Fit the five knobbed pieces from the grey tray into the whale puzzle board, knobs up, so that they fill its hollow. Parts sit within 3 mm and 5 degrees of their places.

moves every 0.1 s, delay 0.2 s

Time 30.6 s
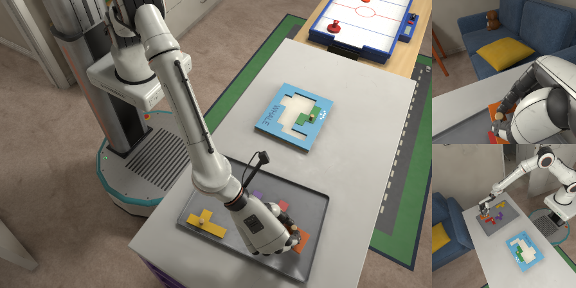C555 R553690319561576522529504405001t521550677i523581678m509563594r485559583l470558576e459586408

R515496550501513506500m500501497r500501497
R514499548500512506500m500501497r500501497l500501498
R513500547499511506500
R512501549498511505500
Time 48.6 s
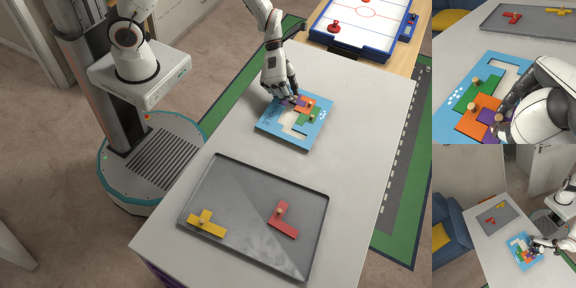C555 R576703449555582486459512410003t522547677i523580679m509562596r486559586l470557577e482572479

R499497500t500497500i499503500
R499497500t500495500i499507500m500500501r500500501l500500501
R499495500499499499500t500491500i499513500m500499504r500498504l500498503
R499491499498498499500t500487500i499516500m500498505r500497505l500498506
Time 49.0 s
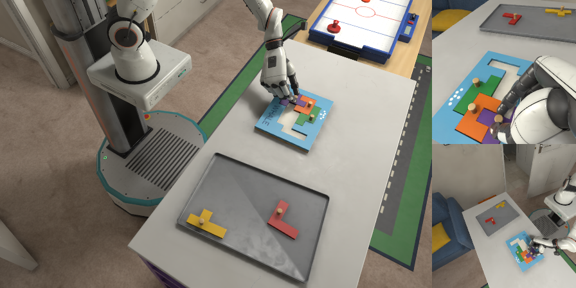C555 R576702449555582486459512410007t521544677i522583678m509562596r486559585l470557577e482572479

R498485498498497500500t500485500i499517500m500498505r500498505
R496481493497497500500t500491500m499500503
R491480480497498500500m499501503r500500503l501500502
R485484467497499500500r500501502
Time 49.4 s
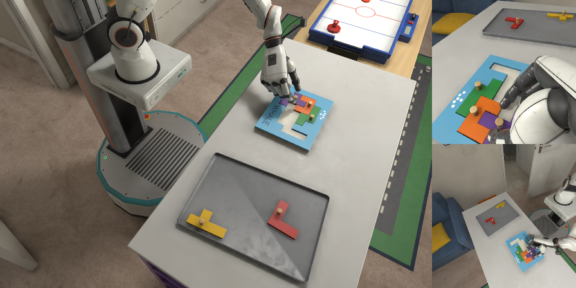C555 R576698449556581485462510408028t521531677i521599679m509560601r486556590l469555582e480570479

R482489457498500500500m500501503r500501502
R480494453498501500500t500501500m500501502
R479497451498501500500
R479498451498501500500
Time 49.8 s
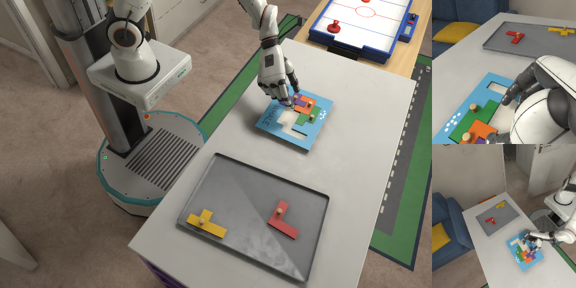C555 R571692436556581484464506407035t521527677i521606679m509561604r486557593l470555584e473565473

R479498452498502500500
R479499451498503500500
R480499451
R479499450499503500500
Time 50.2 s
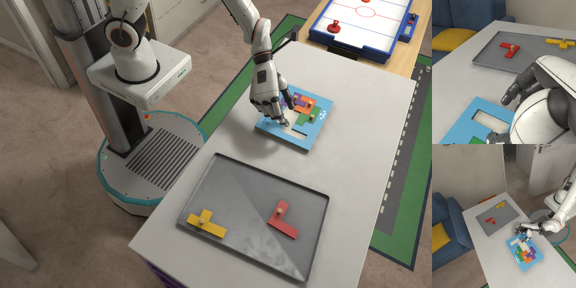C555 R561691412556581481463504407035t521528677i521606679m509562605r486557593l470555584e467562464

R479499452498503500500
R479499451498503500500
R479499451499503500500
R479499451499503500500
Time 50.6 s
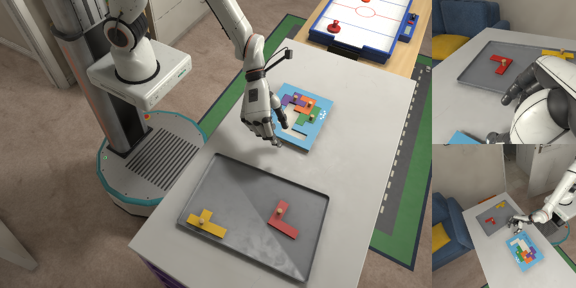C555 R552691390555581479460503408035t521528677i521606679m509562605r486557593l470555584e464561456

R479499452498503500500
R480499452498503500500
R480498451498503500500
R480499453
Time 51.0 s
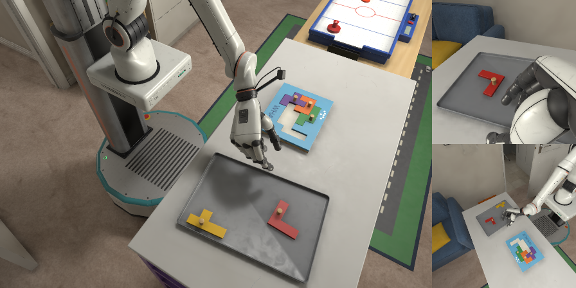C555 R544691372555580477458503409035t521528677i521606679m509562605r486557593l470555584e462562450

R482499459498502500500
R486499468
R490499477
R494498485
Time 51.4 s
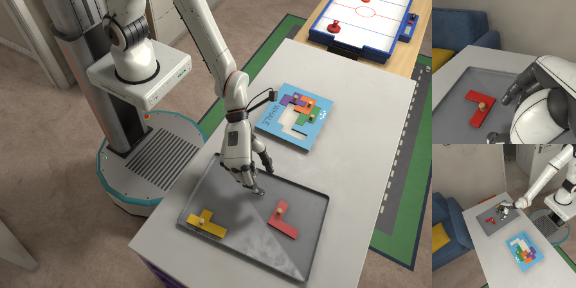C555 R536691352554580475456502410035t521528677i521606679m509562605r486557593l470555584e460563442

R496498492
R498499496499501500500
R499499498
hold
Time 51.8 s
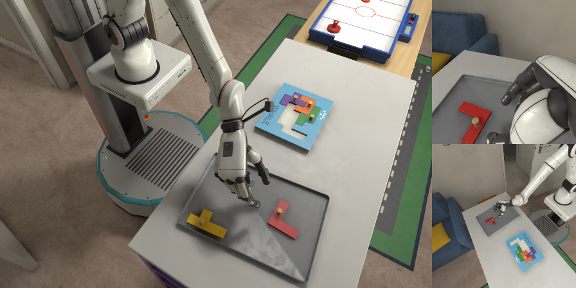C555 R533691344554580474455501411035t521528677i521606679m509562605r486557593l470555584e460565439

hold
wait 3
R500500501
hold
R499499501
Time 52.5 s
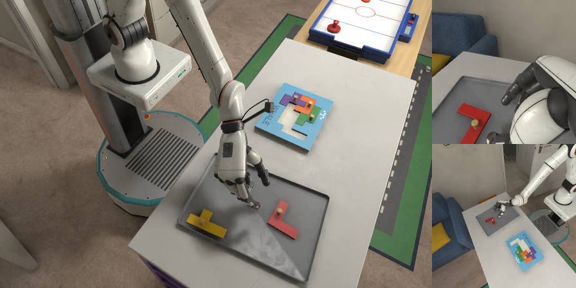C555 R533691343554580473455500411035t521528677i521606679m509562605r486557593l470555584e460565439

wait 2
R507507496t500504500i500495500
R515515491t500506500i500493500
R519520489t500506500i500493500
R520521488t500505500i500493500
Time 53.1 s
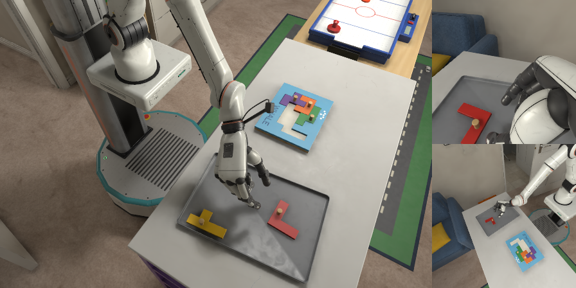C555 R534692343554580473455500411033t521529677i521605679m509562605r486557593l470555584e462566438

R519519490t500505500i500493500
R515515492t500505499i500493499
R510510495t500505499i500492499
R506506497499500500500t500505500i500493500
